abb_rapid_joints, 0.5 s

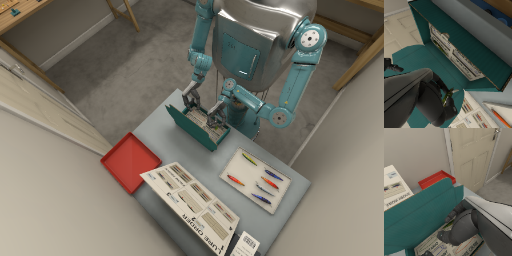R joints 20 9 -43 127 -6 -100 117, 426 -27 190, 37 65 -66, 59 -71 -38, 14, tips 15 27 125, 15 67 126, 7 44 75. L joints 45 21 -94 114 -26 -103 3, 415 114 119, 63 72 -28, -66 69 29, 4, tips 18 -33 106, 18 -60 107, 7 -44 67. Torso joints 405. Base. Camera 719 345 1005, -23 -34 -91, -67 73 -11
T_ROB_R: MoveAbsJ [20.5,8.7,-43.2,127.3,-6.4,-100.4,116.6], vmax, fine, tool0;
T_ROB_R: g_MoveTo 13.6;
T_ROB_R: Set_thumb [15.4,26.6,124.6];
T_ROB_R: Set_index [15.2,66.7,125.8];
T_ROB_R: Set_middle [6.7,43.6,74.5];
T_ROB_L: MoveAbsJ [44.7,21.5,-94.3,113.8,-26.1,-102.9,3.1], vmax, fine, tool0;
T_ROB_L: g_MoveTo 3.7;
T_ROB_L: Set_thumb [17.7,-33.1,106.4];
T_ROB_L: Set_index [18.1,-60.1,107.4];
T_ROB_L: Set_middle [6.6,-43.6,67.1];
Set_torso [405.0];
Set_base [0.0,0.0,0.0];

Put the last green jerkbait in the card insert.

T_ROB_R: MoveAbsJ [18.1,1.8,-46.0,120.1,-12.3,-98.6,126.2], vmax, fine, tool0;
T_ROB_R: g_MoveTo 13.3;
T_ROB_R: Set_thumb [15.5,26.3,124.6];
T_ROB_R: Set_index [15.1,66.9,125.8];
T_ROB_R: Set_middle [6.6,43.6,74.6];
T_ROB_L: MoveAbsJ [48.8,10.2,-100.4,99.9,-24.4,-101.1,-11.4], vmax, fine, tool0;
T_ROB_L: g_MoveTo 0.8;
T_ROB_L: Set_thumb [17.8,-35.3,105.8];
T_ROB_L: Set_index [18.1,-57.3,106.7];
T_ROB_L: Set_middle [6.6,-43.6,67.4];
